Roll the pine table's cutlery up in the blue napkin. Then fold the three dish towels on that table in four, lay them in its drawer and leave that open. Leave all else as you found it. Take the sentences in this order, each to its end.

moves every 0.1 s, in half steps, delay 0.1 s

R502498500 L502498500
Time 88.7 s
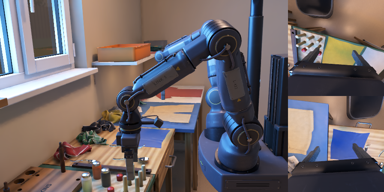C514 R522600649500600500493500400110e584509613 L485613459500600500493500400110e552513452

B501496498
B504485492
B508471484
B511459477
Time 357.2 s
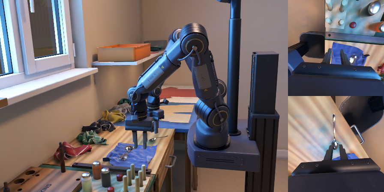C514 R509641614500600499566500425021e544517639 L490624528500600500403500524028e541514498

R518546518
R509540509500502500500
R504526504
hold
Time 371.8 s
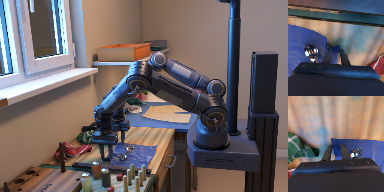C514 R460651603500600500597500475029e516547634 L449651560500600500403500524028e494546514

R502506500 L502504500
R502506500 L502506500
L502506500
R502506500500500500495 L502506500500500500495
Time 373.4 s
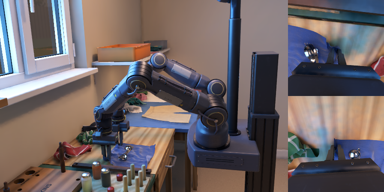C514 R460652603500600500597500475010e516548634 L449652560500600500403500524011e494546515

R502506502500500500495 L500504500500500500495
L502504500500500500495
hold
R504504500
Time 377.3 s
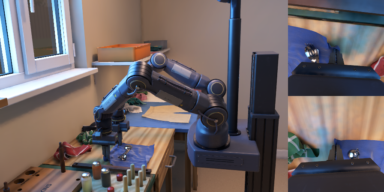C514 R460652603500600500597500475003e516548634 L449652560501600500403500524002e493547515

hold
R504506502
hold
hold
hold
L502506500
hold
L502504500
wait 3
R502504500
hold
hold
R506498501 L504498500500500504500
R508492501502500504500 L506492499499500506500
R512482499503500508500 L512482499501502510500
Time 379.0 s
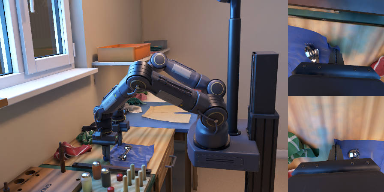C514 R460652603500600500597500475002e517546634 L449651560499600500403499524002e494545515

R516472498503500512500 L518472498503502512500
R521472494504500517500 L521472496504500519500
R523476494506498521500 L523478494506500523500
R523484496507500525500 L527484495505500525500
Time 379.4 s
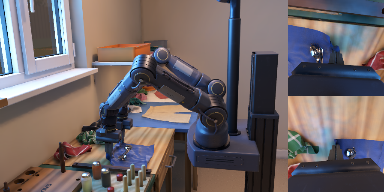C514 R464647602489599503596511475002e523537631 L453647559488599502404487525002e501536513

R525490497507500527500 L527488495507500525500
R527492495507500525500 L527492495507500525500
R525494495505500525500 L525494493505500525500
R523498494506500523500 L523496494506500523500
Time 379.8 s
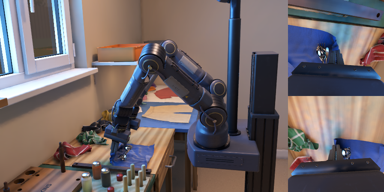C514 R469644600470595508592531477002e531528620 L458644557469595507408468524002e509527516

R521500496506500519500 L523498494504500519500
R521500496504500519500 L525502495504500517500
R521504496504500521500 L525504495504500519500
R525506495506500523500 L525506495506500523500
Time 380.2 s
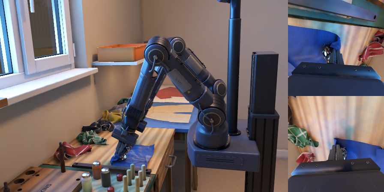C514 R473645600456589511586545478002e540526601 L463645556457589511414455523002e511524517

R523506494506500519500 L521504496506500523500
R517502496504500515500 L514502500506500519500
R508500501503500510500 L508502503
L504500502502500504500
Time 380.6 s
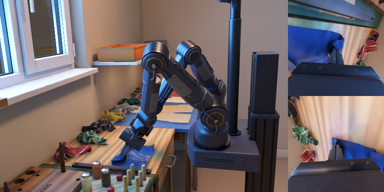C514 R477646598445583514580556480002e553534575 L467646555445582514421443521002e508530509

hold
hold
R502498500
hold
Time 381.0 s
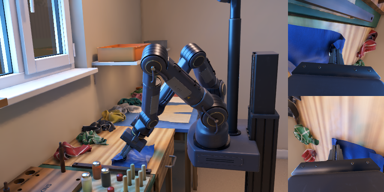C514 R477646598444582515580557481002e553535574 L467646555444581514421442520002e507530508

R504498500 L504498500
R508500499500500502500 L508498499
R510500497500502504500 L510496499500500502500
R512500497500502504500 L512496499
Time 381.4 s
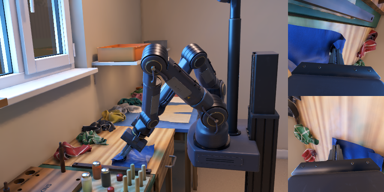C514 R478646598444581515579558480002e556536572 L468646555443581514421442520002e508530508

R512500499 L512498499502498502500
R512502499500500504500 L512498499502498504500
R510502497 L512498499
R510502497502500504500 L512500497500500504500
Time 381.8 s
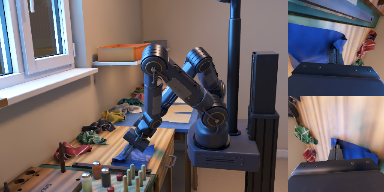C514 R480646597442580515577560480002e560540566 L470646554442580514422440519002e508531507

R510502499 L512502499
R510502499500500504500 L512504497502500504500
R510502501500500504500 L512504499
R510504499502500504500 L510504499502500504500
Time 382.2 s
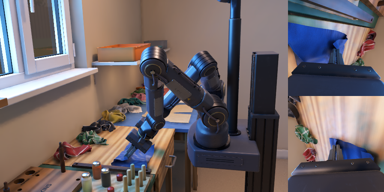C514 R482647597440578515576562480002e564544561 L473647554440578515424438519002e506533505

R508502499502500504500 L510504499
R506502499 L510504499500500502500
R506502501500500502500 L506502501500500504500
hold
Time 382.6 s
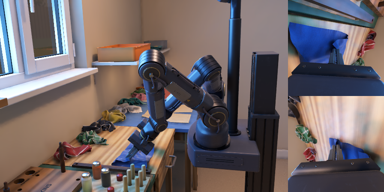C514 R483648597438577516574564480002e567548558 L474648553438577515425436519002e504536504

hold
hold
hold
R504498500500498500512 L504498500500502500512
R506498501 L506496501
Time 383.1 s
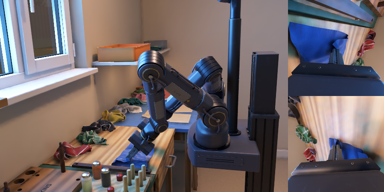C514 R483648597438577516574564481002e568548558 L474648553438577515426436519002e504536504

hold
R502498502
R502498502
hold
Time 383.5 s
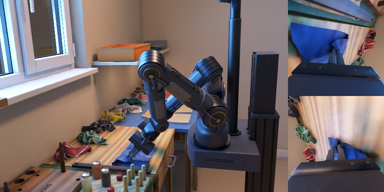C514 R484648597438577515574564481014e568548558 L475647553438577516426436519014e505536504

hold
hold
hold
R508490499500500498500 L510492499500500498500
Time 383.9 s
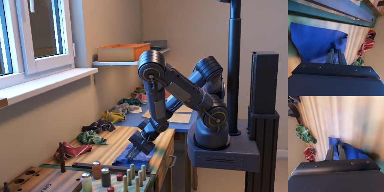C514 R484648597438577515574564481014e568548558 L475647553438577516426436519014e505536504

R516482498500500496500 L518484498501500494500
R529478495497502490500 L527476495497500488500
R535476494496502481503 L531474491494500483504
R531478491496500477500 L529476491494500479500
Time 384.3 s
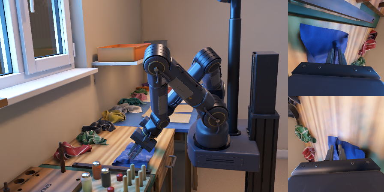C514 R489644595444582515579558480014e565533569 L480643552444582514421443520014e512527505

R523482490494500477506 L525482491494500477506
R517484488494500477500e427434657 L519486488495500475500
R515486488494500477500 L515488488493500475500
R515488490492500477500 L513490487494500477500
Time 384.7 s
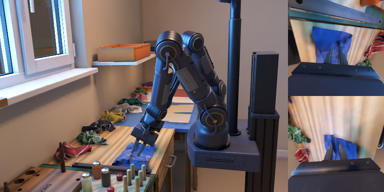C514 R493640593459590512588543478020e551518601 L484640549460591510412459523020e523517511

R517492488494500479504 L513492489494500481504e519486512
R518494486494500479500 L515494488494500479500
R520498484492500477500 L518498484494500477500
R522502484493500475500 L522502484495500475500
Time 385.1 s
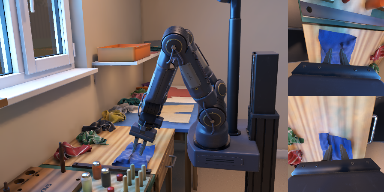C514 R496639590474596507593527476024e544518616 L486639546474596507407473524024e527515511

R526506483495500475500 L524506483493500475503
R528510483495500475500 L526510483495500475500
R528516481492500477503 L526516483495500475500
R524516484494500481500 L522516484494500479500
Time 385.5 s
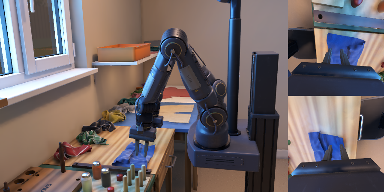C514 R502641586492600502597508475024e538522623 L491641542493600503403492524027e524518507

R519512488496500485500 L517512488496500485500
R513508493497500492500 L511506493499500492500
hold
hold
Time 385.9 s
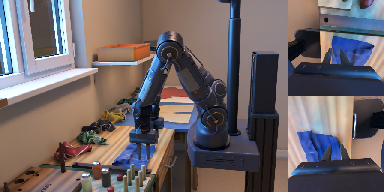C514 R504643584499600500597501475027e535524624 L493643540500600501403500525027e522520506

R502498502500500500500 L502498500
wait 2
R502506500 L504506500498500500500
R502516500 L504516498
R502524502 L504526498
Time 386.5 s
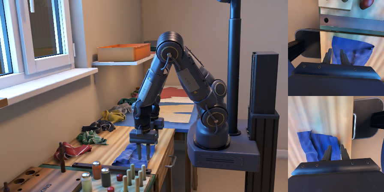C514 R504644584500600500597501475027e534525623 L493644540500600500403500525027e520521507

R502528502 L504530498
R502526502 L506526499
R502518500 L506518501498500500500
R500508500 L504508500
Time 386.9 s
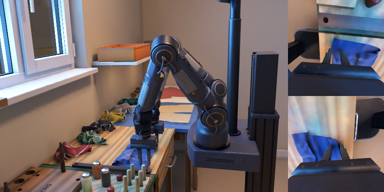C514 R504650584500600500597500475027e531528621 L494651540501600500403500525027e515524509

hold
R502498502
hold
hold
R502502500 L502500500
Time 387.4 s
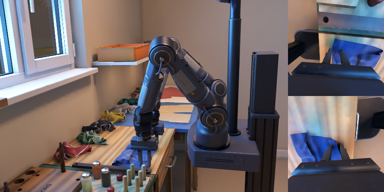C514 R504651584500600500597501475027e531528621 L494651540501600499403501525027e515524509

R502504500 L502502500
R502504500 L502504502
R502504502 L502504502
R502504502
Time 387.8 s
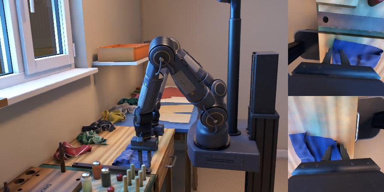C514 R504652584499600500597501475027e530529620 L494652540500600499403500525027e514524509

R502504502500500498495 L502504500500500500493
hold
L502502500500500500493
hold
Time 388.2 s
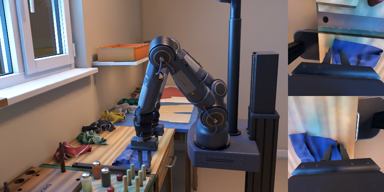C514 R504652584500600500597500475022e530529621 L494652540500600500403500525020e514524509

hold
L504504500
R504504500
hold
L504502500500500498503
hold
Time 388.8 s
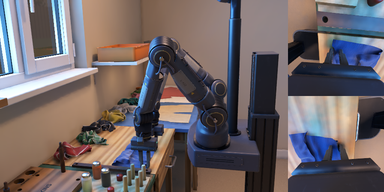C514 R504652584500600501597500475023e530529620 L494652540500600500403500525023e515524509

L502504500500500500497
hold
hold
L502502500
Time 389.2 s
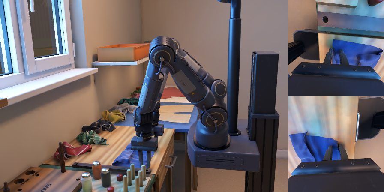C514 R504652584500600501597500475023e530529620 L494652540499600500403499525020e515524509

hold
hold
L504504500
hold
L504504500498500498503
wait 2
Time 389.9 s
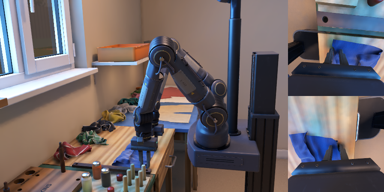C514 R504652584500600501597500475023e530529620 L494652540500600499403500525020e514524509

L502502500500500500500
L502502500500500500497
R504504500498500500500 L502504500
hold
L502504500500500500496
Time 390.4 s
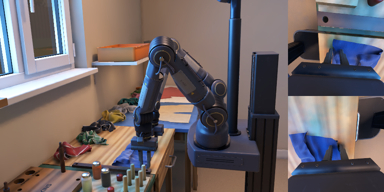C514 R504652584499600500597500475023e530529621 L494652540500600500403500525023e514524509

L502502500500500500509
hold
hold
L504504500
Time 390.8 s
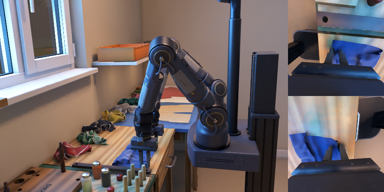C514 R504652584499600500597500475023e530529621 L494652540500600500403500525022e515524509

L502504500
hold
hold
hold
hold
L502502500
hold
L502504500
hold
hold
hold
R504506500 L502502500
hold
R504504500 L502504500
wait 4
L502502500
hold
R504504500500500498492 L502504500500500498493
hold
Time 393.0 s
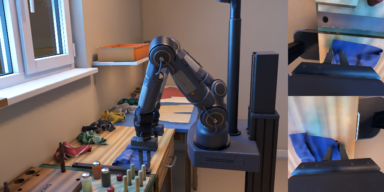C514 R504652584500600500597500475023e530529621 L494652540500600500403500525022e515524509

hold
hold
L502502500
hold
